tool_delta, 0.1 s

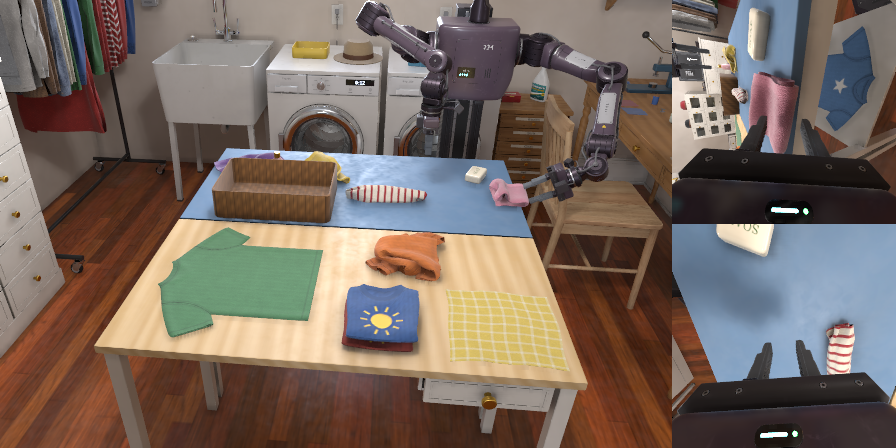R 311 744 1731, 0 100 0, -10 0 -100, 33. L 634 845 1611, -87 47 13, 47 88 -6, 48. Base. Camera 870, 0 51 86, 100 0 0

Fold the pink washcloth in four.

L500500514500500500500 B500500500
